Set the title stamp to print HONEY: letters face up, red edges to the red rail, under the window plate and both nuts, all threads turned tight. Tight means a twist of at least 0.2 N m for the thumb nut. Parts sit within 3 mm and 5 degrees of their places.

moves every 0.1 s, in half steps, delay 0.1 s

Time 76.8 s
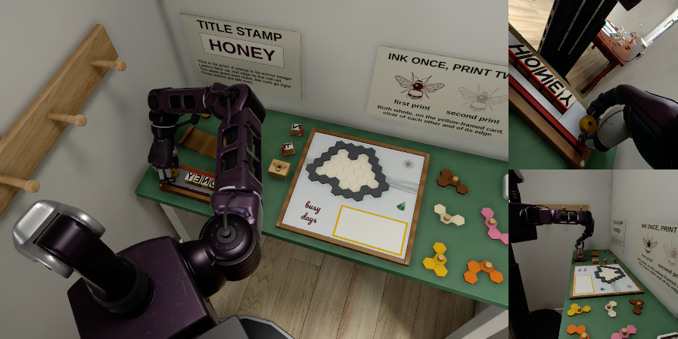C556 R422731409499600499477499403029t512518604i520561606m506561606r492534555l482533550e475663400

hold
hold
R498498497502504499500t500505500i500493500m500494500
R498498497502508499500
R499498498502516499500t500505500i500493499
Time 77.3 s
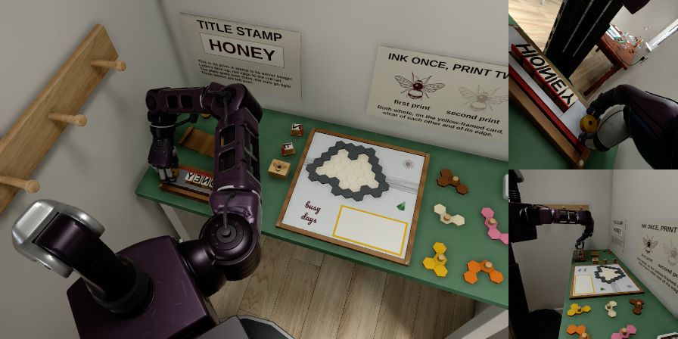C556 R422731410500600500479500402028t512519604i520560606m506560606r492534555l482533550e475663400

R500500500502524499500t500504500i500495499m500494499
R502500499502542499500t500503499m500497499
R499500498500562500500t501507498i499495499m500496498r500500498l500500498
R499500498501586502500t502509498i499495499m499496498e572480492
R499498498501604502500t502510498i499495499m499495498r500500497l501500498
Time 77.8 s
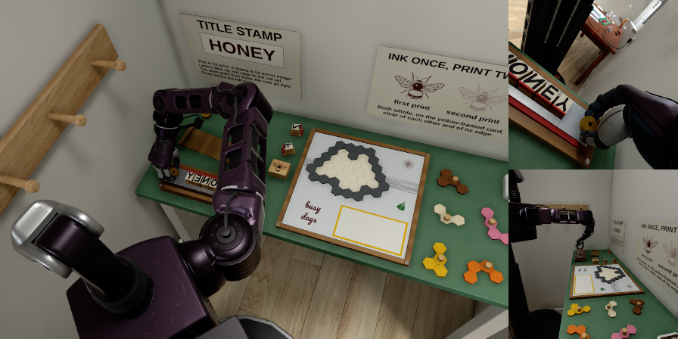C556 R422731410501600501453501412019t512522604i521553606m506555606r492534555l482533550e482663400

R501498497503616501500l501500498
R499498498501614502500r500500498
R499498498501586502500r500500498l500500498
R499498498499556503500
R499498498501540502500r500500498l500500498
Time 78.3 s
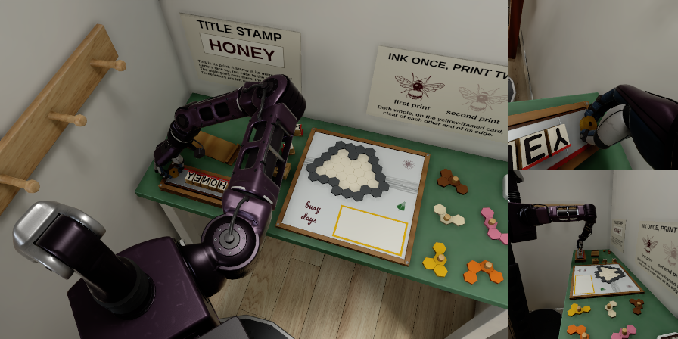C556 R422731409501600501402501478018t512523604i521553606m505555605r492533552l483533547e497654396

R499500498500534500500
R499500498500534500500r500500498l500501498e478452499
R499500498500534500500e478462499
R500500496499534498500t501507498r500501498e499488498
R500500496499540498500t501506499i499496499m500496499r500501499l500501499
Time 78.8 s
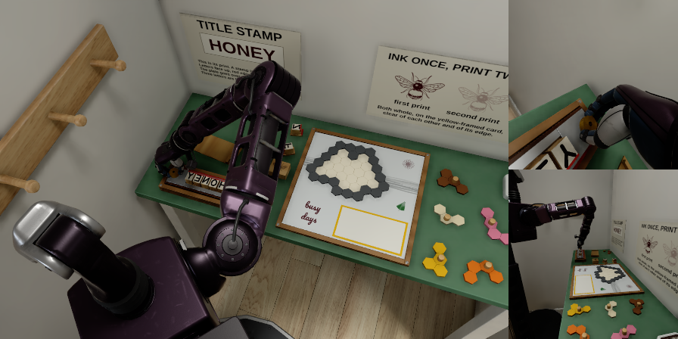C556 R422731410500600501400500509018t513523604i521553606m505555605r492533549l482534544e494645396

R501500497500550500500l500501500
R501498502503558501500t502507499r500502500
R501498502503562501500t502509498i499496499m500494498
R500500500502580499500r499501499
R500500500500600500500r499501499l500500499e477542511
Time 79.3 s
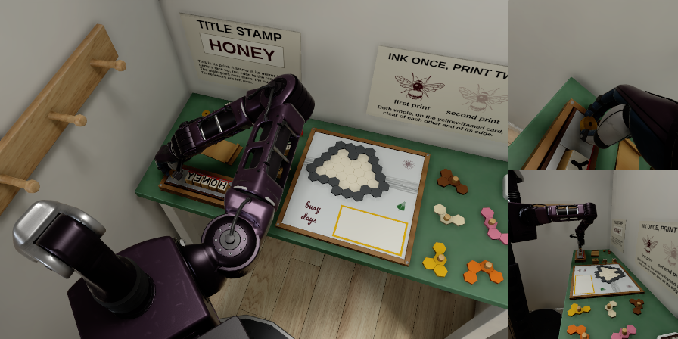C556 R422731409501600500412501548018t512523605i520553606m505555606r492535548l482535544e501655395

R500500500501614502500i499494498e444524519
R499500498503616501500e419506524
R499498498503602501500
R499498498502584499500
R501500497500552500500e423450508
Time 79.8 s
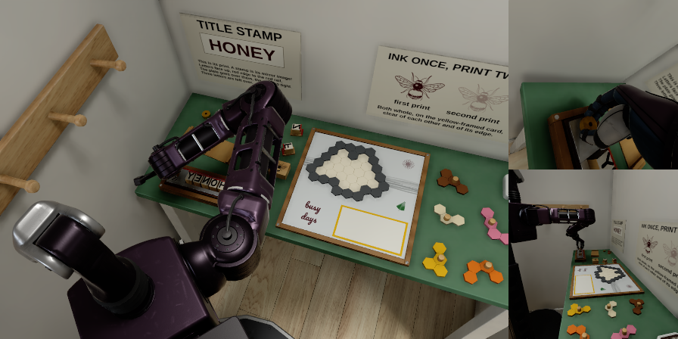C556 R422731410500600500480500598018t513523605i520553606m505555606r491536547l482535543e488661399

R501498497502524499500
hold
hold
hold
R501498497499492498500t500505499i499498499m500497499
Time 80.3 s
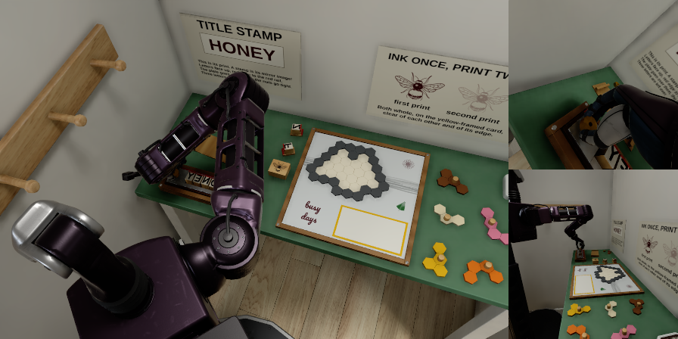C556 R422731410500600501504499600018t513523605i521553605m505555605r491536547l482535543e479655400

R501496497500480500500t500501500i500499500m500499500e512484497
R501496497500460500500t500498500i500502500m500502500
R501498497500440500500t499496500i500504500m500504500
R501498497499414498500t499495500i500507500m500506500r500500501l500500501e585514487
R501500497499392498500t499496500m500504500r500499504e608536478
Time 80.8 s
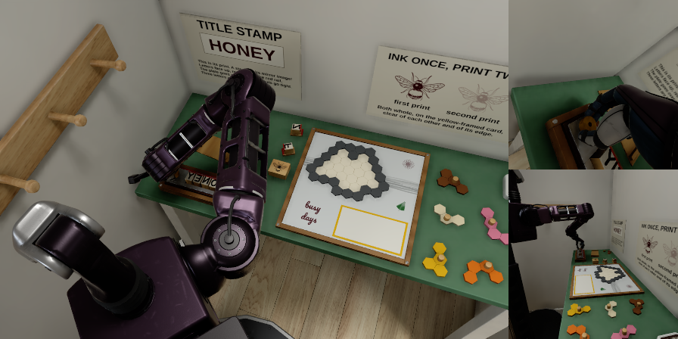C556 R422731410501600501480500598022t514521605i521555606m505556606r491536547l482535543e483652399

R502500499500382500500t500499500l501499504
R500498500499382503500i499501500r500498505l500499503
R497496499499410503500r500500503l501498503
R495496499499440503500r500500502l501499503
R496498498500458500500r500500502
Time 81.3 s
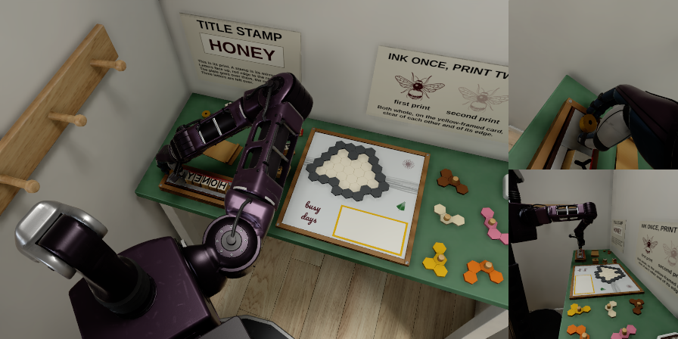C556 R422731409501600500412501547030t513518605i520561606m505560606r491534553l482533547e499652395

R499498498500464500500e469454502
R500498500500466500500l500500501e469462502
R500498500500466500500r500499501l500500501e480482502
R498500501500460500500
R497500499500450500500
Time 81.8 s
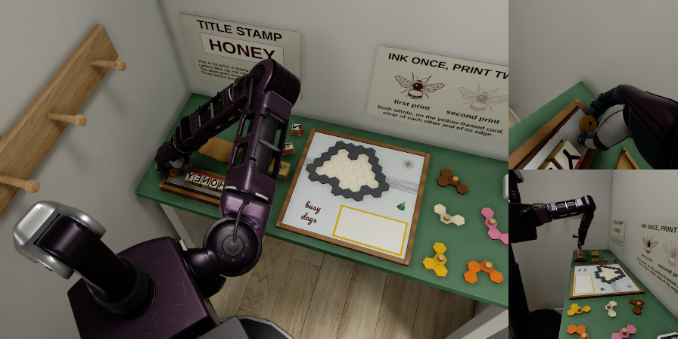C556 R422731410501600500401501517030t513518605i520561606m505560606r491534555l482533549e494644395

R500500496500438500500
R500498496500432500500
R500498496500418500500e480550509
R498498497500400500500
R498498497498384501500
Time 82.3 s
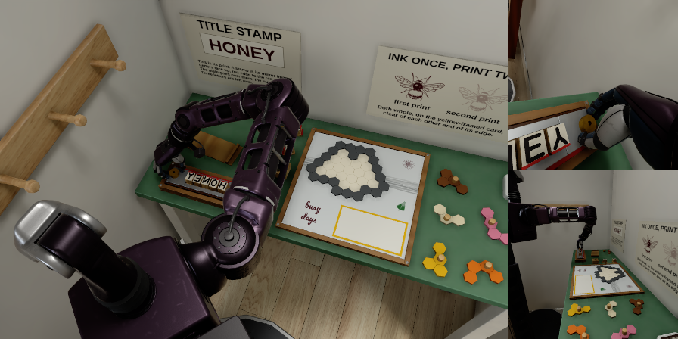C556 R422731410501600501406502467030t513518605i520561606m505560606r491534556l482533550e497659396

R499500498497380499500e406526518
R499500498499392498500
R498500497502410499500e411486511
R499502498502440499500
R500498500
